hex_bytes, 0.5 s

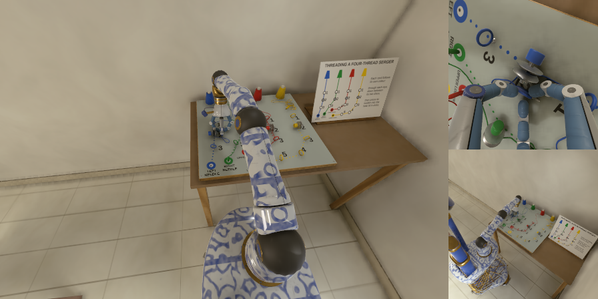R -13 596 588, 2 93 -37, -5 38 93, 20, tips 0 -18 133, 16 9 133, -16 9 132. Base. Head -6 51. Camera 1386, 0 78 62, 100 0 0

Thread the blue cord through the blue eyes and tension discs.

805824867800800800DB9800800800800800800800800800800800800800800
